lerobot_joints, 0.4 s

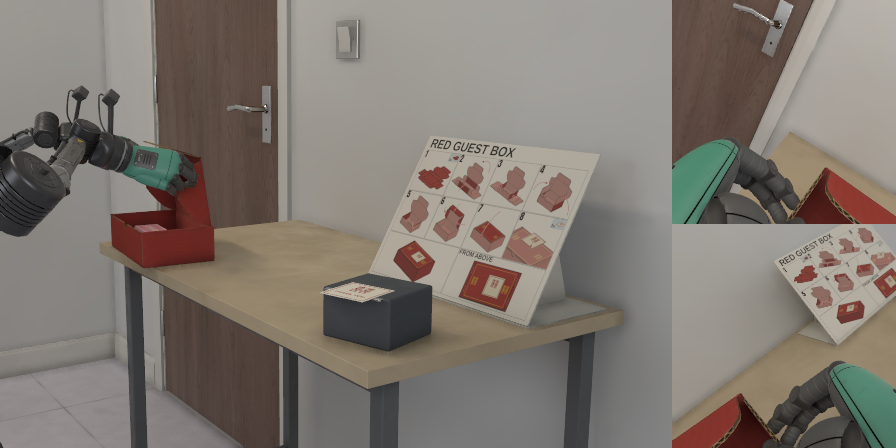R joints 30 45 -51 129 -16 -73 139, 519 -102 919, 68 54 -50, 63 -78 2, 3, tips 19 40 124, 23 59 127, 5 56 125, -10 43 56, -22 41 51. L joints 6 26 -21 128 -9 -56 105, 528 120 920, 62 -61 -49, -71 -70 -2, 4, tips 18 -39 124, 22 -60 126, 5 -56 126, -10 -43 56, -22 -42 51. Torso joints 240. Base. Camera -123 -1704 1146, 52 84 -18, 85 -52 1
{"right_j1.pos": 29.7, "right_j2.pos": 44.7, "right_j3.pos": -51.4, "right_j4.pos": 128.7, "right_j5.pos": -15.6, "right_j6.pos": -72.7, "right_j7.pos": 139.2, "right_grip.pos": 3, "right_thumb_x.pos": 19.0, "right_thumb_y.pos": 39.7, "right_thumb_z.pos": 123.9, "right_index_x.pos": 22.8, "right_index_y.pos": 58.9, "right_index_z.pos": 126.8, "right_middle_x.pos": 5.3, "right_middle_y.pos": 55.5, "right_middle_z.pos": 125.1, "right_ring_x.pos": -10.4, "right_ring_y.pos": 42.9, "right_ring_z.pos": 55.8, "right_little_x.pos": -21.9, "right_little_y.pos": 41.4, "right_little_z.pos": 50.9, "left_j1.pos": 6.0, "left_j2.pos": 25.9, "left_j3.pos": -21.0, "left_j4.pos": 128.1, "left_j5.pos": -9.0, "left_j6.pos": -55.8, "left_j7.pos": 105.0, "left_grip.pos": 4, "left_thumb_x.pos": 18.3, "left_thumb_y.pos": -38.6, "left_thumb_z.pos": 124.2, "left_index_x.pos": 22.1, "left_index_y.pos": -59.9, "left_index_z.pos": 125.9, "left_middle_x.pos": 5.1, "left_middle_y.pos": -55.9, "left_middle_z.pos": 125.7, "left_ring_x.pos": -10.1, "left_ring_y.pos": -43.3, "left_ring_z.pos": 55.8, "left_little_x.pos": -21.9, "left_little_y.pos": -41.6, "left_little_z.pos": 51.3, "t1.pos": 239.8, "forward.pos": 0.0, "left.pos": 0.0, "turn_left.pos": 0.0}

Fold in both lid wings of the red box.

{"right_j1.pos": 30.2, "right_j2.pos": 43.6, "right_j3.pos": -52.1, "right_j4.pos": 128.1, "right_j5.pos": -14.8, "right_j6.pos": -71.2, "right_j7.pos": 138.3, "right_grip.pos": 0, "right_thumb_x.pos": 17.3, "right_thumb_y.pos": 55.7, "right_thumb_z.pos": 117.9, "right_index_x.pos": 21.8, "right_index_y.pos": 45.2, "right_index_z.pos": 121.8, "right_middle_x.pos": 5.1, "right_middle_y.pos": 46.0, "right_middle_z.pos": 121.3, "right_ring_x.pos": -10.7, "right_ring_y.pos": 43.3, "right_ring_z.pos": 55.6, "right_little_x.pos": -21.5, "right_little_y.pos": 41.4, "right_little_z.pos": 50.9, "left_j1.pos": 6.8, "left_j2.pos": 25.7, "left_j3.pos": -22.1, "left_j4.pos": 127.7, "left_j5.pos": -7.5, "left_j6.pos": -55.2, "left_j7.pos": 104.3, "left_grip.pos": 0, "left_thumb_x.pos": 17.5, "left_thumb_y.pos": -55.5, "left_thumb_z.pos": 117.2, "left_index_x.pos": 22.1, "left_index_y.pos": -47.0, "left_index_z.pos": 122.0, "left_middle_x.pos": 5.0, "left_middle_y.pos": -44.1, "left_middle_z.pos": 121.1, "left_ring_x.pos": -10.3, "left_ring_y.pos": -43.6, "left_ring_z.pos": 55.6, "left_little_x.pos": -21.2, "left_little_y.pos": -40.7, "left_little_z.pos": 52.1, "t1.pos": 239.5, "forward.pos": 0.1, "left.pos": -0.1, "turn_left.pos": 0.0}
